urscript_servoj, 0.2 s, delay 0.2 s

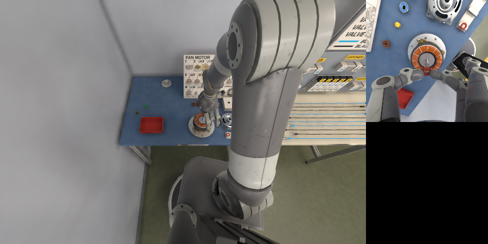R joints -34 22 -16 127 3 37 140, 452 140 162, -1 0 -100, -78 -62 0, 13, tips 0 -20 158, 30 95 177, 0 17 160, -30 95 176. Torso joints 873. Base. Camera 3 171 873, 46 10 -88, 21 -98 0
servoj([-0.5972, 0.3914, -0.2870, 2.2170, 0.0468, 0.6538, 2.4490])
rq_move(233)
set_thumb([0.000, -0.020, 0.158])
set_index([0.030, 0.095, 0.177])
set_middle([0.000, 0.017, 0.160])
set_ring([-0.030, 0.095, 0.176])
set_torso([0.873])
set_base([0.000, 0.000, 0.0000])

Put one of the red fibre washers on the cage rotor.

servoj([-0.5690, 0.4680, -0.2556, 2.2233, 0.1185, 0.5592, 2.4333])
rq_move(255)
set_thumb([0.000, -0.015, 0.155])
set_index([0.030, 0.094, 0.177])
set_middle([0.000, 0.009, 0.157])
